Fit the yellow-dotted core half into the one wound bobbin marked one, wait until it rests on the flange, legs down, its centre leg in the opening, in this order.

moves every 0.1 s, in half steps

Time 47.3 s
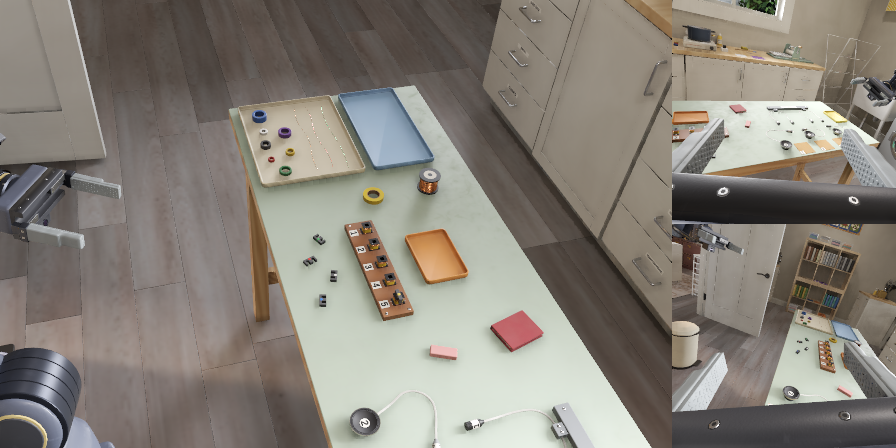C544 R530683332460507591585465540110e505626249 L428669428598507481482488402110e351635369

R499500498 L499500498500500500460
L509504501501498502460
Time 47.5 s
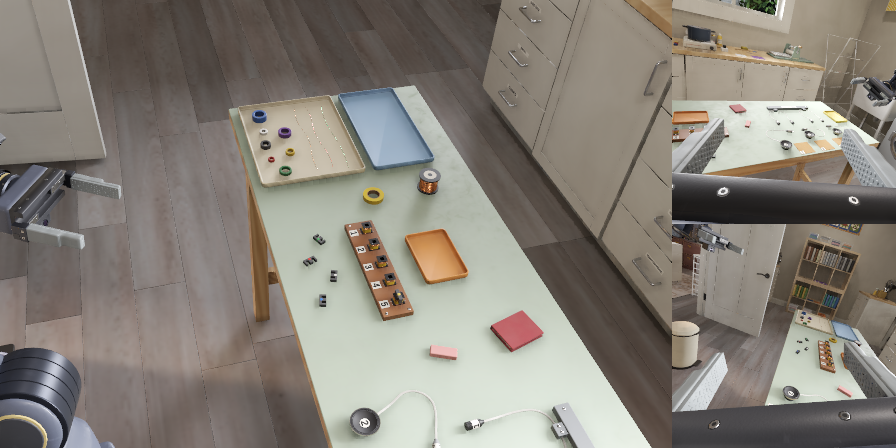C544 R530683332460507591585465540110e505626248 L428669428598507481482488402110e351635369

L526512505501496504460
L549522511500494506500
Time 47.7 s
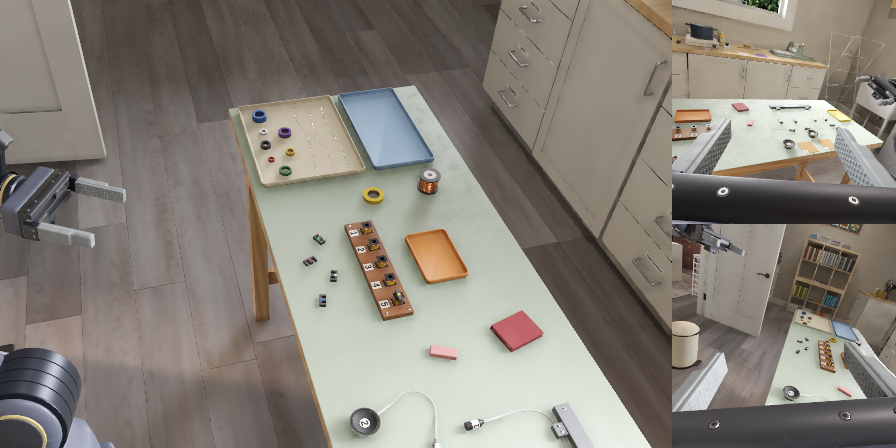C544 R530683332460507591585465540110e505626248 L432671429598509483484488402090e351634370

L570534515501490508460
L587542519502488510460
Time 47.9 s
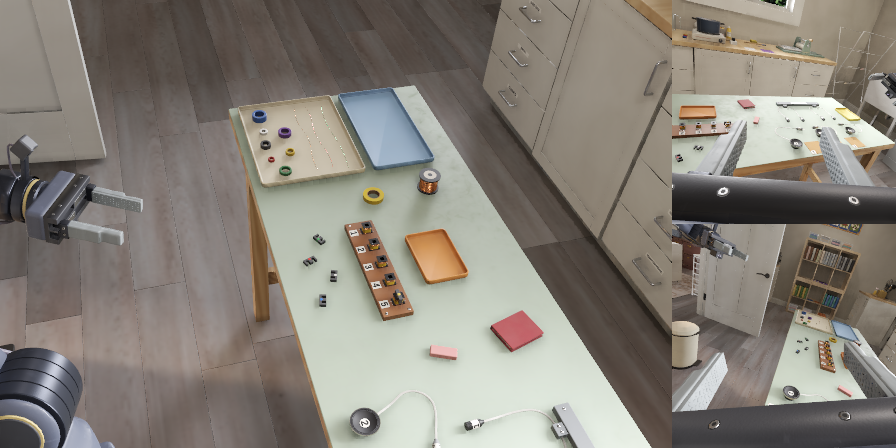C544 R530683332460507591585465540110e505626248 L440675431598512487488488401061e353633373

L597548522503486512472
L601550522503486512500
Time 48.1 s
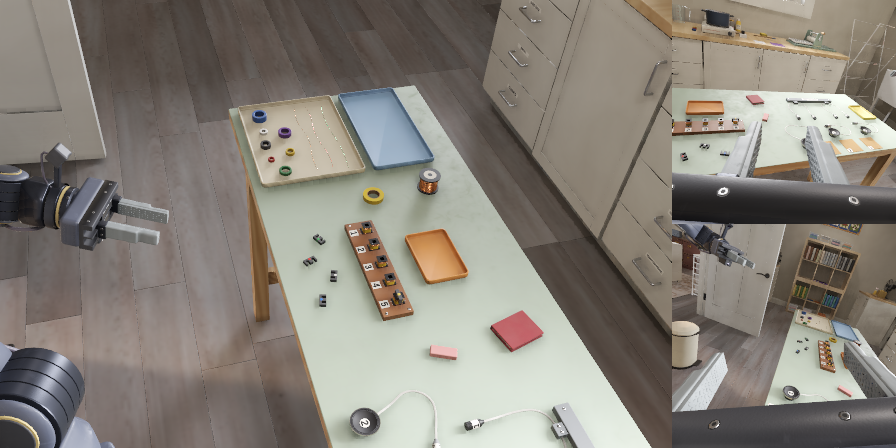C544 R530683332460507591585465540110e505626248 L451680433598516491493489401041e355633379

L601550522503486512500
L601550522503486512500
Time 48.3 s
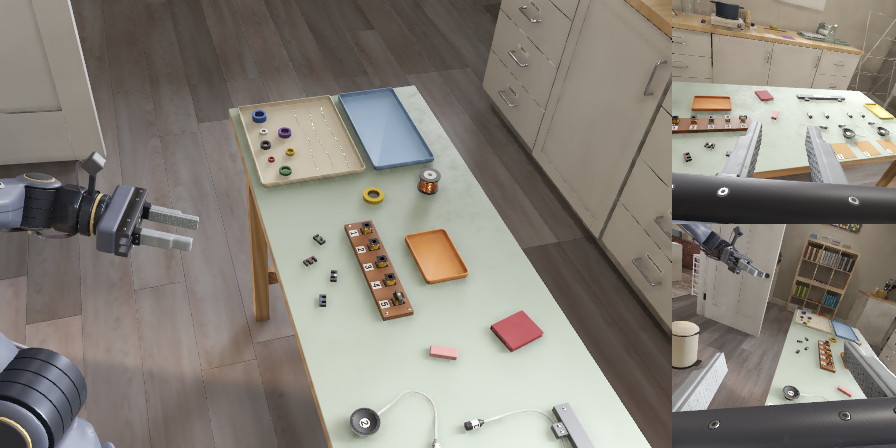C544 R530683332460507591585465540110e505626248 L461685436598520496498489401041e357633387

L601552522503486512500e522528588
L601550522503486512500e522542594
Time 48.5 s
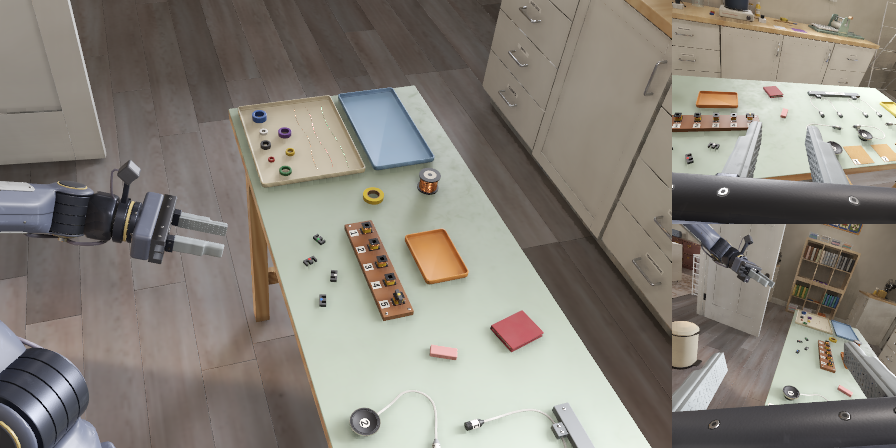C544 R530683332460507591585465540110e505626248 L469689438597523499501490401041e359636396

R497498499 L602550524503486512500
L600550525503486512500
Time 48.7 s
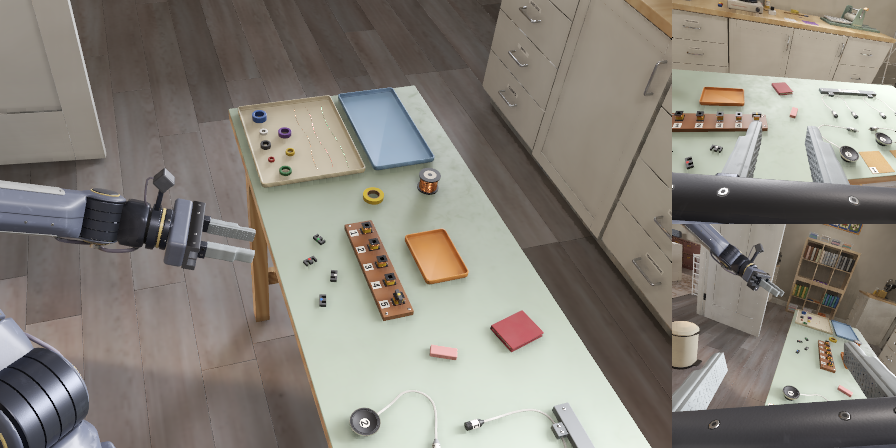C544 R530683332460507591585465540110e505626248 L483696441596528505507491401041e362641406

L602550524504486509500
L601550522504486509500
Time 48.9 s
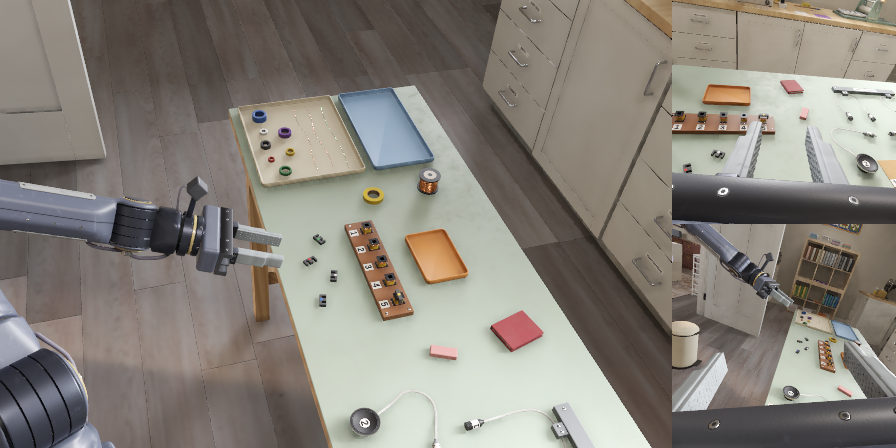C544 R530683332460507591585465540110e505626248 L494701443595530509512493401041e366649418

L601554522503486512500
L597554522503488514500
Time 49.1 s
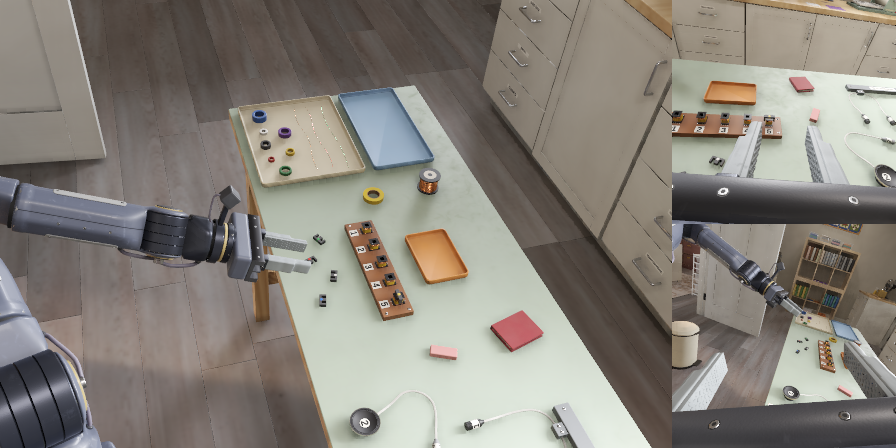C544 R530683332460507591585465540110e505626248 L504707446593534514517494402041e373660428

L599558521502488516500
L594562521501490519500
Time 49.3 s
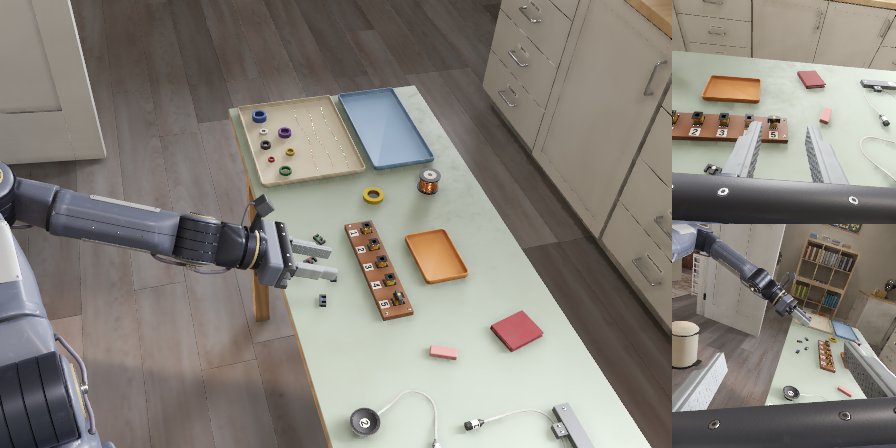C544 R530683332460507591585465540110e505626248 L514713448590539517521496402041e382669436

L590564520499490524500
L585568520497492529500
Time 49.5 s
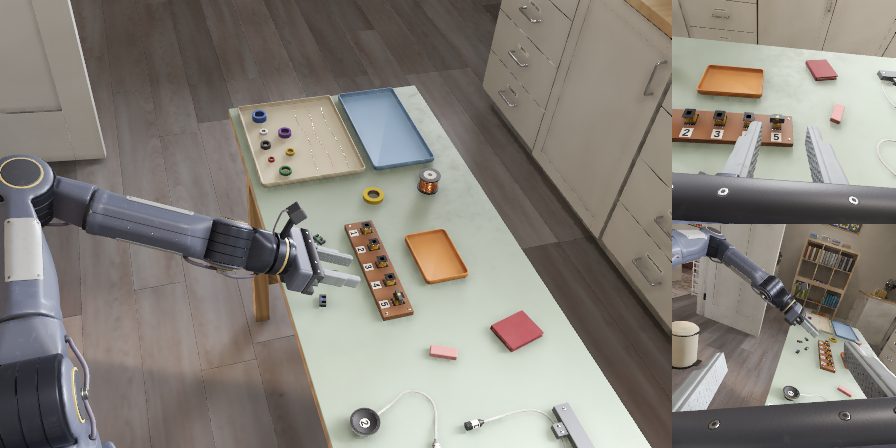C544 R530683332460507591585465540110e505626248 L524720450586547520524497403041e394672441

L576566519497492531500
L562556516498494527500
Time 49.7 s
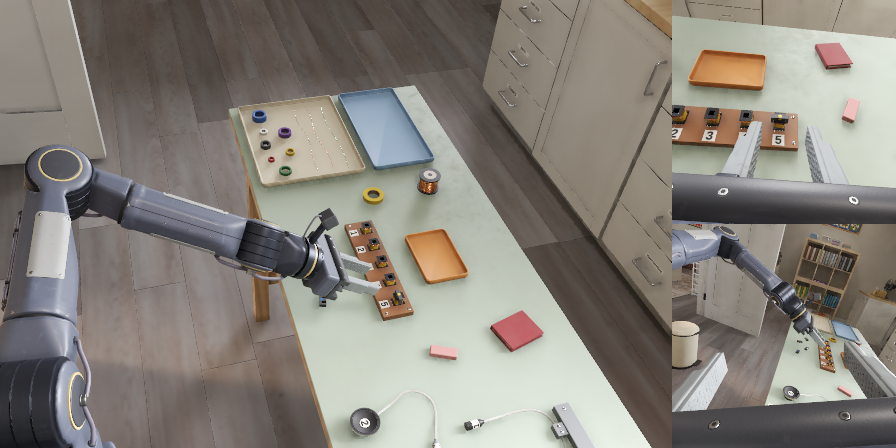C544 R530683332460507591585465540110e505626248 L530725452581555520526498403041e408668444

L543544511499494520500
L524524508499496513500
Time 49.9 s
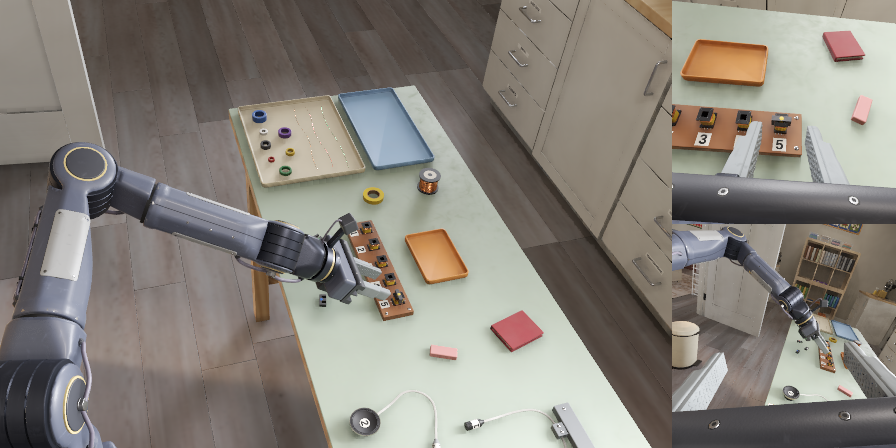C544 R530683332460507591585465540110e505626248 L536731454576562522528500404041e417667444

L510510503
hold
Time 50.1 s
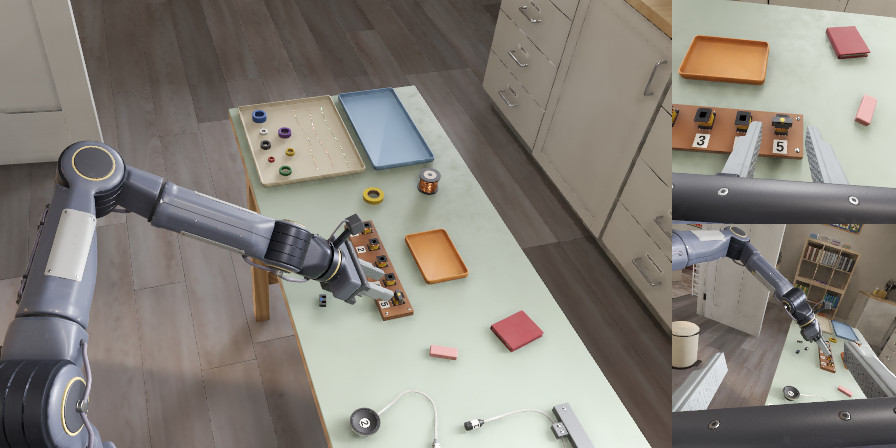C544 R530683332460507591585465540110e505626248 L536732454574563522528500404041e420666444

hold
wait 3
L499498496
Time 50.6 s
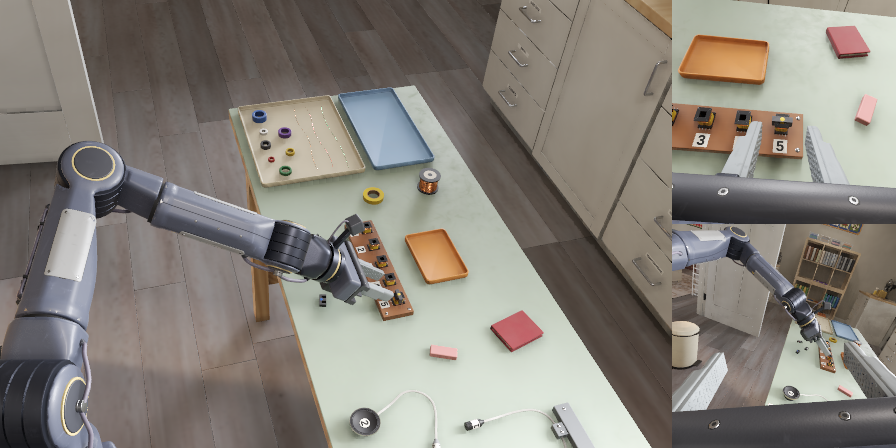C544 R530683332460507591585465540110e505626248 L536732454574563522528500404041e420666444

hold
hold
hold
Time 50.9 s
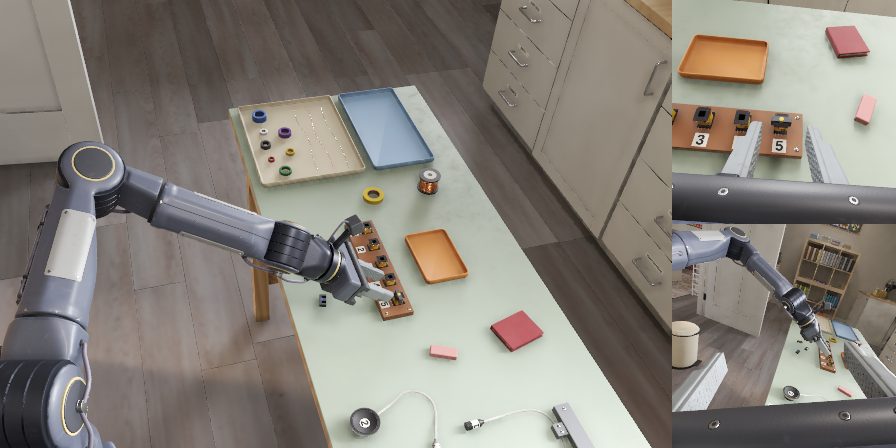C544 R530683332460507591585465540110e505626248 L536732454574563522528500404041e420666444

L507508502
L517518506
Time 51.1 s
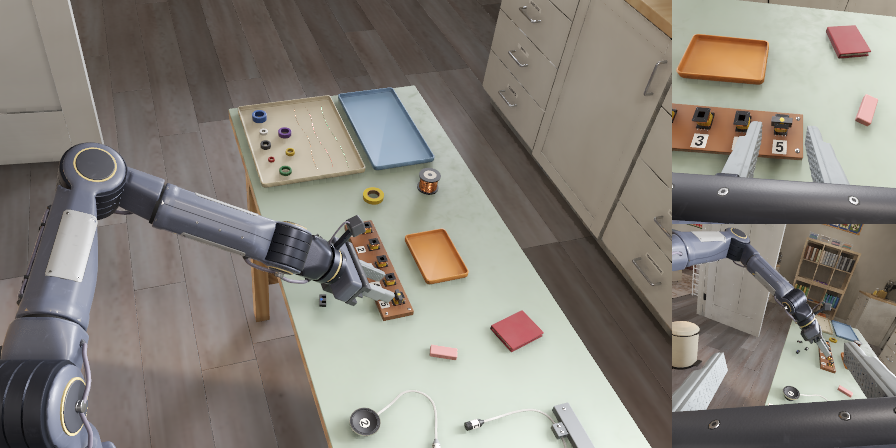C544 R530683332460507591585465540110e505626248 L537733454574563522528500404041e420667444

L527528509
L529530508e536530503
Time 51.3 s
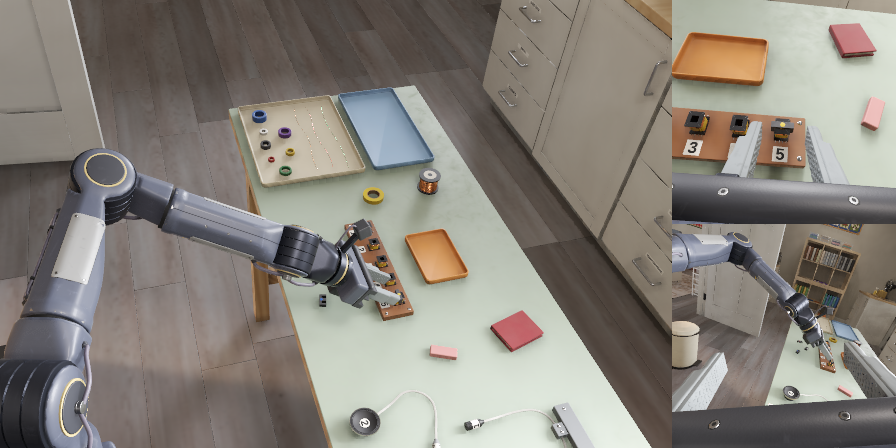C544 R530683332460507591585465540110e505626248 L540735455574563522528500404041e423670444

L526530507e533528502
L521526505e524524501
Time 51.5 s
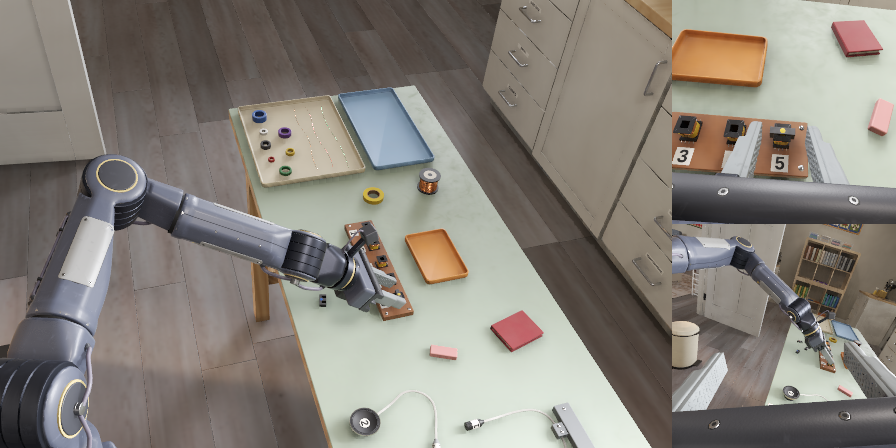C544 R530683332460507591585465540110e505626248 L544740456574563522528500404041e426673445

L512518504
L507510502
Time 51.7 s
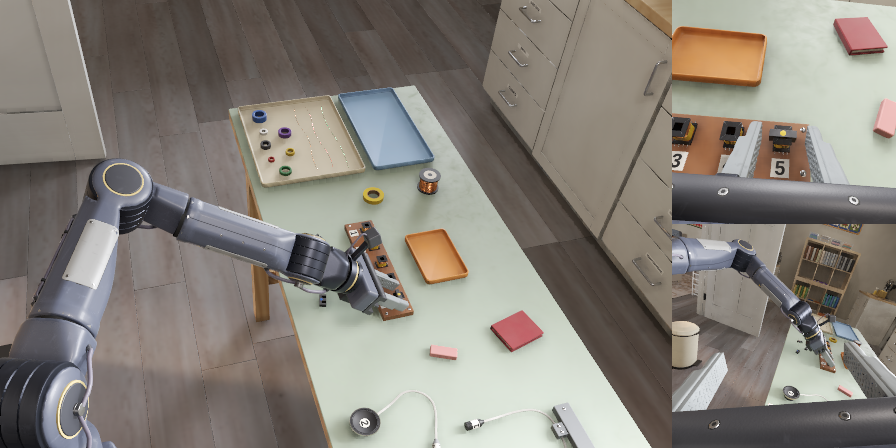C544 R530683332460507591585465540110e505626248 L545742457574563522528500404041e428675445

hold
hold
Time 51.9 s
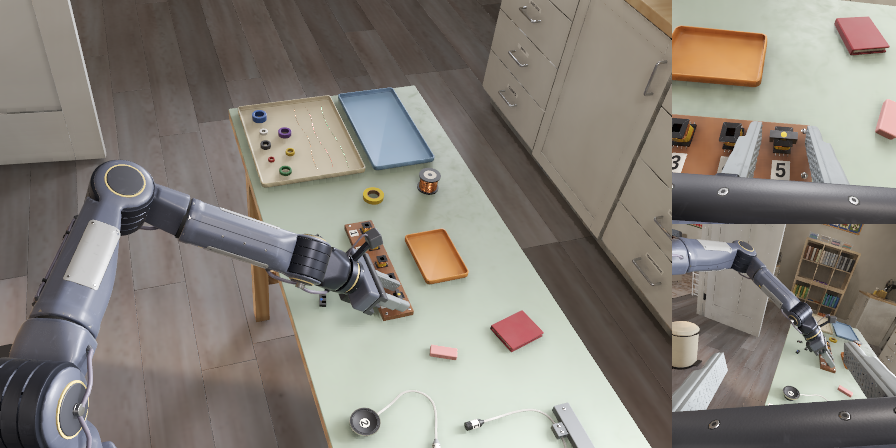C544 R530683332460507591585465540110e505626248 L545742457574563522528500404041e429675445

hold
L499498498500500500478
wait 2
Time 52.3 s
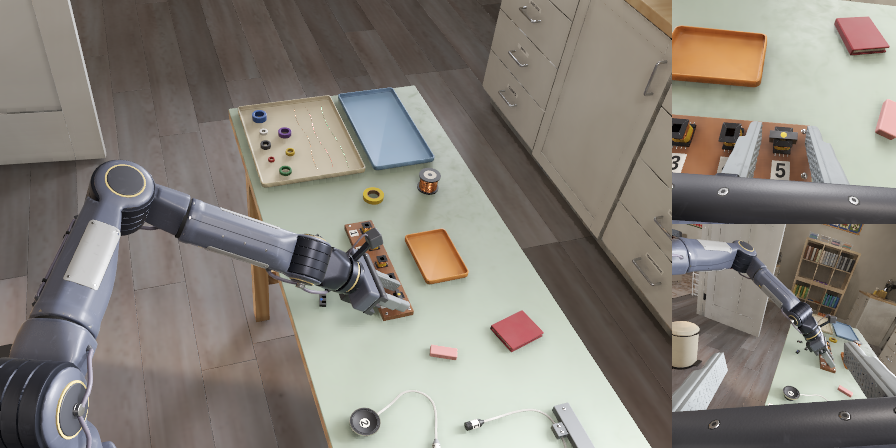C544 R530683332460507591585465540110e505626248 L545742457574563522528500404034e429675445

hold
hold
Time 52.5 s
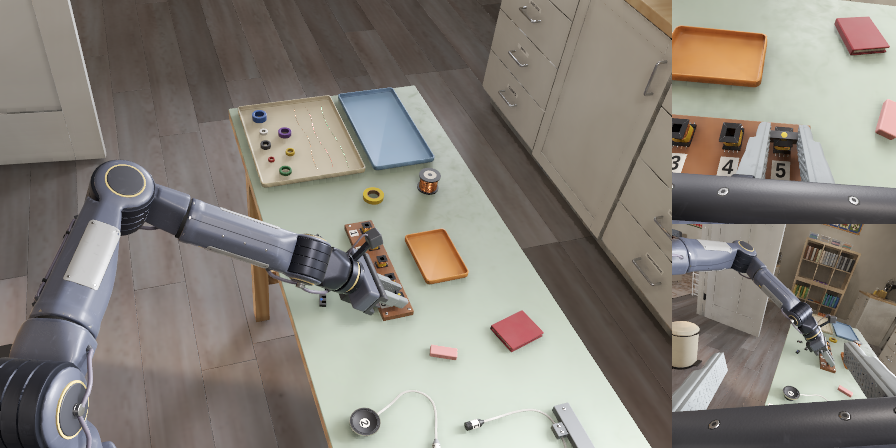C544 R530683332460507591585465540110e505626248 L545742457574563522528500404025e429675445

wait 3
L499484496500500500490
L497470499
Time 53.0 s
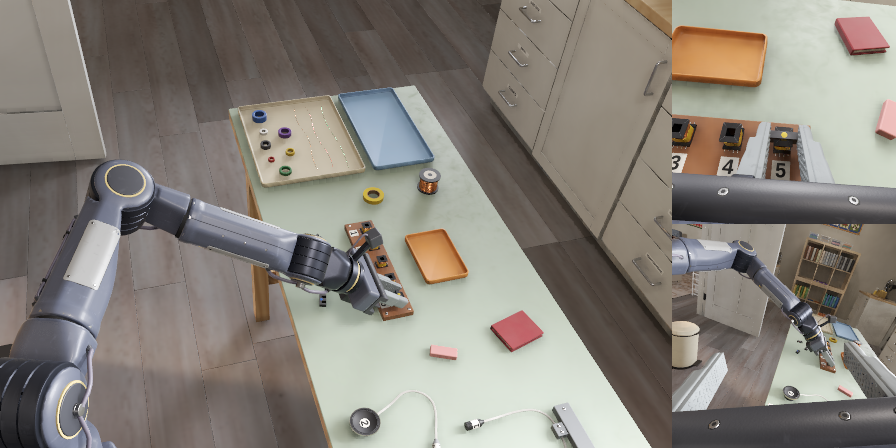C544 R530683332460507591585465540110e505626248 L545741457574563522528500404025e429675445

L495456509e492472497
L491454525502500499500e488480498
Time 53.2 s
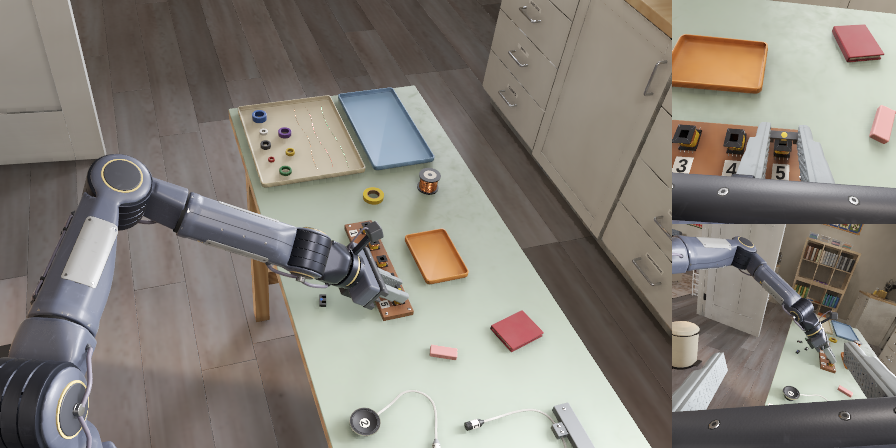C544 R530683332460507591585465540110e505626248 L545737457574563522528500404025e428671444

L482470557e483490500
L472486588e475508503
